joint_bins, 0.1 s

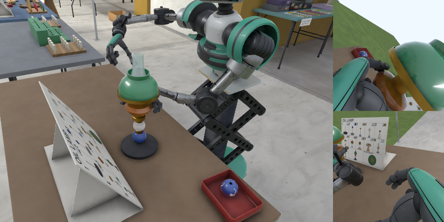R joints 67 76 -58 111 119 -49 12, 478 -169 200, -27 64 -72, 92 40 0, 75, tips 15 1 125, 24 92 126, 6 91 125, -10 40 66, -22 39 60. L joints 33 -11 -26 81 82 115 -18, 520 221 185, 62 79 2, 79 -62 0, 96, tips 15 12 123, 24 -105 125, 6 -105 125, -10 -40 66, -21 -39 59. Torso joints 202. Base. Camera 726 886 618, -35 -76 -55, -92 39 5

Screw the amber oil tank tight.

128 128 128 128 128 128 128 200 128 128 128 128 128 128 128 128 128 128 128 128 128 128 128 128 128 128 128 128 128 128 245 128 124 129 128 130 128 128 130 128 128 128 128 128 128 128 128 128 128 128
